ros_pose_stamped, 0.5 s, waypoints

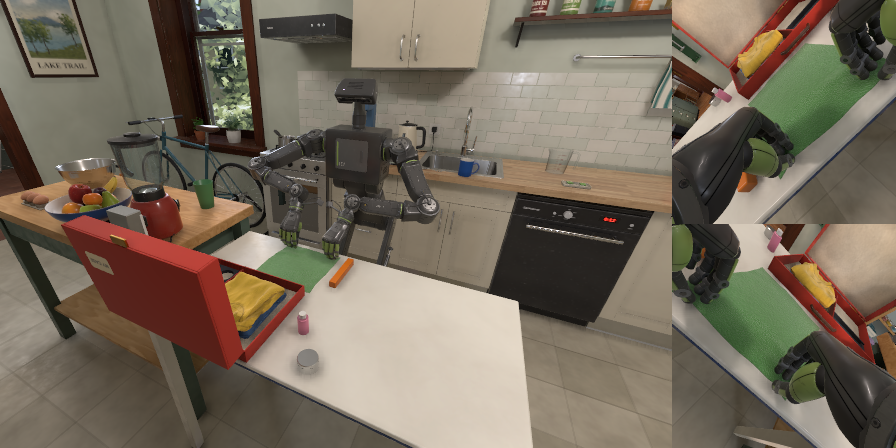R 469 -86 817, 6 1 -100, 98 21 6, 7, tips 15 32 125, 21 55 126, 4 53 126, -13 53 122, -28 57 109. L 471 86 816, 6 -1 -100, -97 21 -6, 3, tips 14 -36 125, 21 -55 126, 4 -55 125, -12 -55 122, -28 -57 109. Base. Camera 1374 561 1469, -80 -40 -45, -45 89 1
right_pose: {position: {x: 0.4694, y: -0.0858, z: 0.8166}, orientation: {x: 0.627, y: 0.778, z: 0.023, w: 0.020}}
right_gripper: {position: 0.0069}
right_thumb: {thumb_x: 0.0146, thumb_y: 0.0322, thumb_z: 0.1253}
right_index: {index_x: 0.0211, index_y: 0.0550, index_z: 0.1258}
right_middle: {middle_x: 0.0039, middle_y: 0.0531, middle_z: 0.1258}
right_ring: {ring_x: -0.0126, ring_y: 0.0534, ring_z: 0.1220}
right_little: {little_x: -0.0280, little_y: 0.0574, little_z: 0.1093}
left_pose: {position: {x: 0.4711, y: 0.0859, z: 0.8160}, orientation: {x: -0.626, y: 0.779, z: -0.022, w: 0.021}}
left_gripper: {position: 0.0035}
left_thumb: {thumb_x: 0.0145, thumb_y: -0.0362, thumb_z: 0.1248}
left_index: {index_x: 0.0210, index_y: -0.0546, index_z: 0.1257}
left_middle: {middle_x: 0.0037, middle_y: -0.0547, middle_z: 0.1253}
left_ring: {ring_x: -0.0121, ring_y: -0.0553, ring_z: 0.1217}
left_little: {little_x: -0.0281, little_y: -0.0569, little_z: 0.1090}
base: {forward: 0.0000, left: 0.0000, turn_left: 0.000}

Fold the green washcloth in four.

right_pose: {position: {x: 0.4751, y: -0.0852, z: 0.8134}, orientation: {x: 0.627, y: 0.778, z: 0.024, w: 0.022}}
right_gripper: {position: 0.0000}
right_thumb: {thumb_x: 0.0150, thumb_y: 0.0446, thumb_z: 0.1244}
right_index: {index_x: 0.0212, index_y: 0.0464, index_z: 0.1242}
right_middle: {middle_x: 0.0039, middle_y: 0.0461, middle_z: 0.1248}
right_ring: {ring_x: -0.0126, ring_y: 0.0465, ring_z: 0.1221}
right_little: {little_x: -0.0271, little_y: 0.0498, little_z: 0.1094}
left_pose: {position: {x: 0.4763, y: 0.0858, z: 0.8132}, orientation: {x: -0.627, y: 0.779, z: -0.022, w: 0.022}}
left_gripper: {position: 0.0000}
left_thumb: {thumb_x: 0.0150, thumb_y: -0.0486, thumb_z: 0.1231}
left_index: {index_x: 0.0206, index_y: -0.0455, index_z: 0.1242}
left_middle: {middle_x: 0.0036, middle_y: -0.0471, middle_z: 0.1254}
left_ring: {ring_x: -0.0122, ring_y: -0.0472, ring_z: 0.1218}
left_little: {little_x: -0.0277, little_y: -0.0492, little_z: 0.1091}
base: {forward: 0.0000, left: 0.0001, turn_left: 0.000}
